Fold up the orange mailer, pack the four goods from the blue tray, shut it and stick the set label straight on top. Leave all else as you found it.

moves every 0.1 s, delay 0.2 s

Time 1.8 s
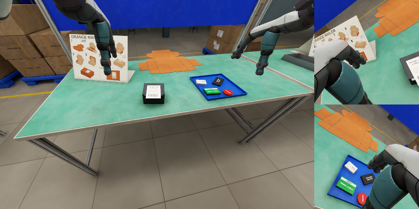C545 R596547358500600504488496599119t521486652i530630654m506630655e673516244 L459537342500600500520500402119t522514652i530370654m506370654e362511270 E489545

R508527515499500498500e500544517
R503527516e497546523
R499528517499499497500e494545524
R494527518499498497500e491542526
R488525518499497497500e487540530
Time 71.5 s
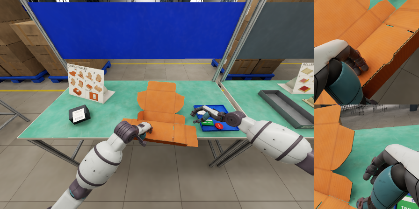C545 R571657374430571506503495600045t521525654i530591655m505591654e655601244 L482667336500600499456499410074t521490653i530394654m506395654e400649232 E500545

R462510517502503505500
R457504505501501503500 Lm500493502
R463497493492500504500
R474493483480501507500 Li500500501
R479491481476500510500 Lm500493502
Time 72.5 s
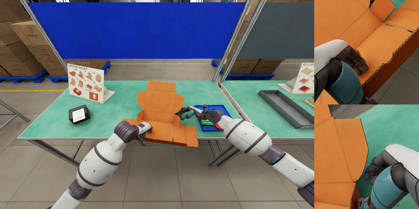C545 R540658375412547491505528596044t520526653i530591655m505591654e640616255 L482667336499600499456499410075t521490653i530395654m506395654e400649232 E500545

R472506487519503509500
R478512490517509512500t501500499
R483515495513511513500
R491511498508508508500
R500504498503504502500
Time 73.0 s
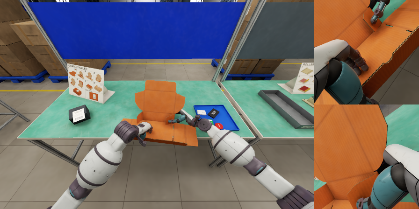C545 R524661371404529504506504600045t522525653i530591655m505591654e625636241 L482667336499600499456499410075t522489653i530395654m505394655e400649232 E500545

R517498491500501495500 L500507500t499500499
R531496481499500490500e551460496
R543493480499500487500t500501501e559449496 Lm500492501
R546492482498500486500i500498499e551451493
R547492483498499486500i500497499e541456488
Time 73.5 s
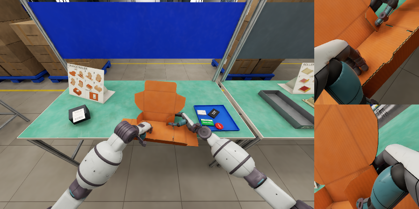C545 R531661366407534511511499599047t522525653i530593655m505591654e639625236 L482667336499600499456499410074t521489653i530395654m506394655e400649232 E500545

R544492483499498486500t499500500e535458487
R535493483504494487500i501500500e531459492 Lt500500501
R525496482509489488500i500501500e521472490
R519497479512486488500e507493479 Lm500494502
R518496474514484488500e500504470
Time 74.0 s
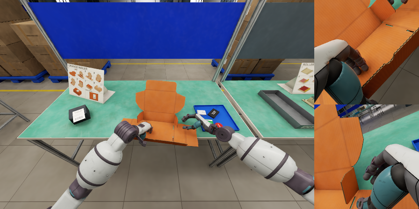C545 R554658356418556508505494600045t521525653i530590654m505591654e657604230 L482667336499600499456499410076t521490653i530395654m506393654e400649232 E500545

R518496469515482487500e497508465 Lm500494502
R516497465517480486500
R513499464518479485500 Lt500499500
R509501466517478487500 Lm500495502
R506502468516476489500
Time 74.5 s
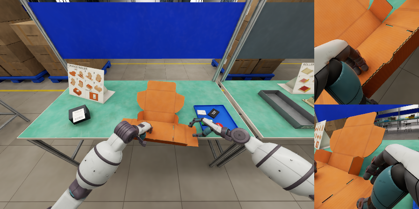C545 R564656339433574503469469590045t521525653i530591654m505591654e657605213 L482667336500600499456499410076t521490653i530395654m506393654e400649232 E500545

R502503468516475491500
R500504468516475491500
R498506467516475490500
R498506466516475490500e504493494
R498506466515475490500
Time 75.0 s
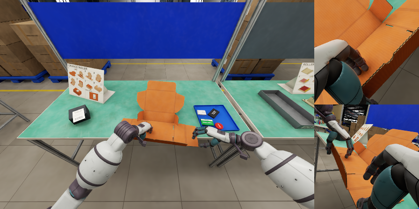C545 R567658321448585504429455554045t521525653i530591654m505591654e655607204 L482667336500600499456499410075t521490653i530395654m506394655e400649232 E500545

R498505470514478491500
R499503482508486495500 Lt501499500m500495501
hold
R500501501
hold
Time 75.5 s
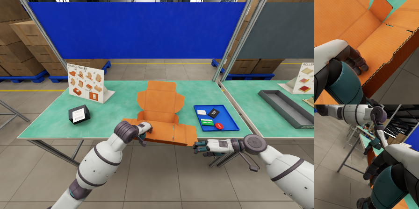C545 R567660307458590509411457515045t521525653i530591654m505591654e657603202 L482667336500600499456499410075t521489653i530395654m506393655e400649232 E500545

Lm500496502
hold
R500501502 Lt500501500
R500502502
hold
hold
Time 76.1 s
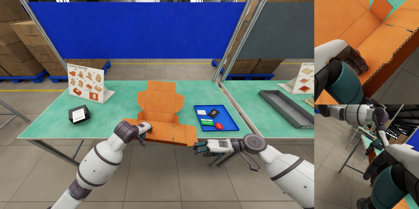C545 R566660307458591508411458516045t521525653i530591654m505591654e657603202 L482667336500600499456499410075t522490653i530395654m506394655e400649232 E500545

R497500501
R483500501500501500500 L499508499
R468500502 L499510499m500496501
R462500507500501500500 Lt499499500
R464500515500502500500
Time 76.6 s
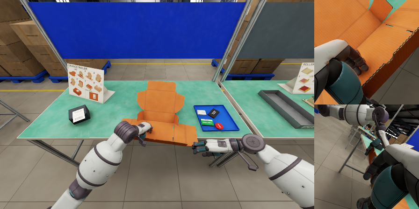C545 R561660307458591508411458516045t521525653i530591654m505591654e655606204 L482667336499600500456499410075t522490653i530395654m506394655e400649232 E500545

R476500527 Lm500497502
R488500536
R494500541
R492500540m500501500 Lm500497502
R482500533 Lt501500500i500499501
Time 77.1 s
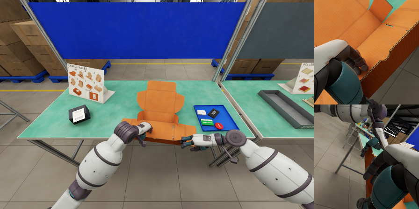C545 R548660319459591508411458518045t521525653i530591654m506590654e648617219 L482667336500600500456500410075t521490653i530395654m506394654e400649232 E500545

R471500524m500503500
R463500515m500504501 Lm501500502
R460500506
R458501497i500504501m500501500
R462501491m500499500 Lt500497500i500500499m501501500
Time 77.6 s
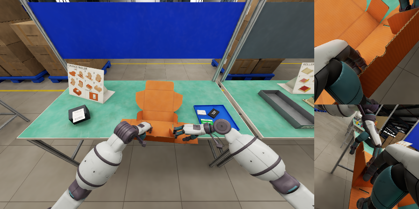C545 R535660332458591508411458518044t521525653i530588654m506591654e638626232 L482667336500600500456500410076t522490653i530394655m505392655e400649231 E500545

R477500493 Lt500494500i500502500m500502500
R495500498 Lt500494500
R516501503i501502501 L500509499t500494500i500503500m500503500
R533501506
R543501506i501500500 Lt500496500i500504500m501504500
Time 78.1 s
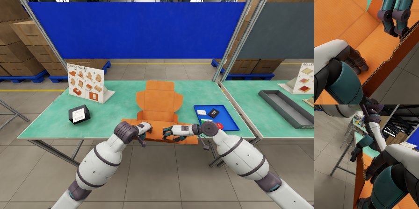C545 R523660330459591509411458518046t521525653i529591655m506591655e635629233 L482667336500600500456500410073t522486653i530395655m505392654e400649231 E500545

R544501503 Lt500498500i500503500
R546501496 Lt499500500i500502500
R545500490500500500500i500499500e524475479 Li500502500m500503501
R541500482502502503500e525472469
R535500475504504507500e518479455 Lt500501500
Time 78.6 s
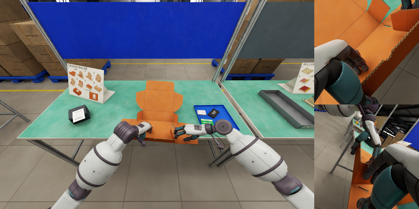C545 R546660330458590509411457518046t521525653i530592655m506591655e646618225 L482667336501600500456500410068t522483653i529395654m506393654e400649231 E500545

R526501469506505509500e506491446
R518501468507506510500e495500443
R513501469507506511500 Lt500501500
R509501478504504508500 Li501501500
hold
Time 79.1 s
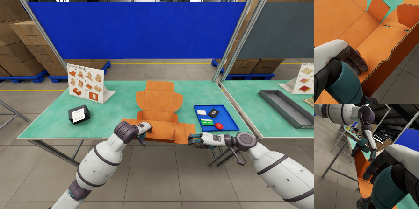C545 R561659316447582521420443520045t521525653i530591655m506591655e648614197 L482667337500600500456500410069t521484653i529396654m505394654e400649231 E500545

R500501500500500501500
R499501502500500500500
hold
hold
R504518508502498510500 L499512495504500500500
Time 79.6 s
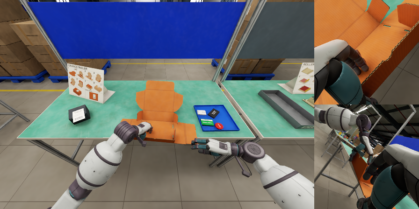C545 R562659313443578525424438521045t521525653i530591655m506591655e646615192 L482667336500600500456500410070t521485653i530396654m505394654e400649231 E500545

R507533518505496520500 L499516493512500499500
R503528529504497517500e464543528 L498518491515500499500
R499509537 L498518492516499500500t500504500i500499500m501501500
R497486532500500501500 L499518492516499500500
R496470518 L499518492514500500500t500504500i500500501
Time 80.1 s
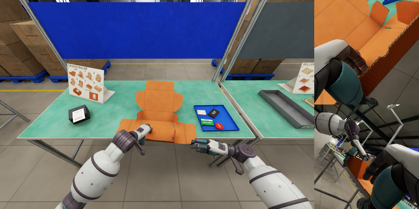C545 R564668322428564526437423514045t521525653i530591655m506591655e633631203 L482670335503598521456520412071t521485653i530394654m505393655e398649214 E500545

R492460508500500498500e515487505 L499514494508500501500m500502500
R488458503500500497500e518483503 Li500503501
R483459503499500497500t501501500e517484504 Li501506501m500505500
R479462504499501497500e516485508 Li501507500m500506500
R473465505499500496500
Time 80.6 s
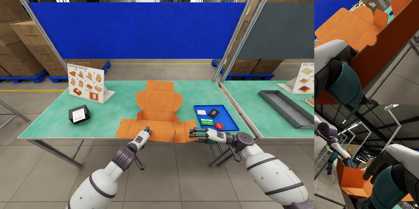C545 R559650329429566526435425514046t521524653i530591655m506591655e640625208 L482673334504591540458538418078t521489653i529390655m506391654e399649201 E500545

R469468506499500496500t500502500 Li502508500m501506500
R466472509499500496500t500503500
R463478511499500496500 Li502509501m501506500
R461484512 Lm500506500
R459490512e490509528 Li502510500m500507499
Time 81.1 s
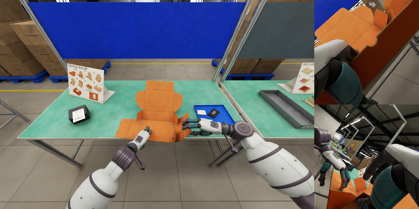C545 R543633332435572524429431516046t522524654i530591655m506591655e646619220 L482672334504591540458538418077t521490653i529391654m506392655e399649201 E500545

R459497513501500503500e482517524 Lm500506500
R459503513502500505500e476523520 Li502510500
R459511512502501506500t499502499 Li501510500m500505500
R460515511502501506500 Li501511500m500505500
R460516511502500506500t499501499
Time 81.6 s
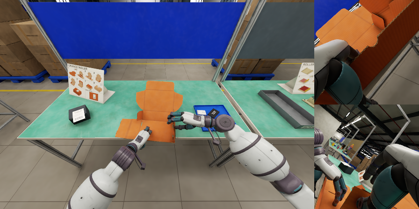C545 R521631338433570525431429516045t522526654i530591655m506591655e636628232 L482672334504591541458538418076t521490653i530392654m506394654e399649201 E500545

R463516510501500505500t499501500
R476511506501500503500t499500500 Li501512500
R494504502
R515493500499500497500
R528485498498500493500t500498501 Li501512500
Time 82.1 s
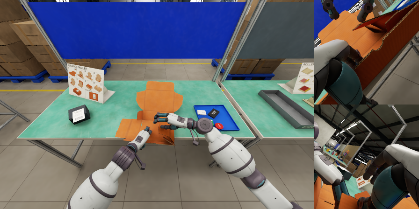C545 R505637342428564526437424514043t521527653i530591655m506591655e623638236 L482672334504591541458538418075t521490653i530393654m506395654e400649201 E500545

R533479499498499490500t501497501e540465509 Li501513500
R530478499497497488500t501497501e539460517 Lm500504500
R524473502496495484500t501497501
R519469506496495480500t501498500 Li501513500
R513470510495496478500 Lm500503500
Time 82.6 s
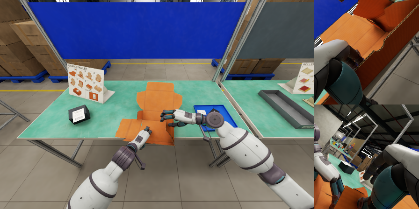C545 R519628341439577522425436515045t521525653i530591655m506591655e641620244 L482672334504591541458539418075t521490653i530393655m506395654e399649201 E500545

R506476511494497477500t500501500 Li501514500
R494489513493498477500t500501500
R483501514492498478500
R477508514491497478500t500501500
R477508513492497479500 Lm500502500
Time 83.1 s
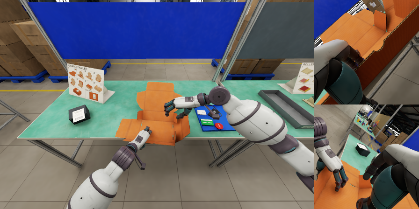C545 R523618346475596510405474514046t522524654i530591655m506591655e641604272 L482672334504591541458539418075t521490653i530393655m506395654e399649201 E500545

R486505508496498486500 Li501515500
hold
R501500500
Li501515499
R499504501
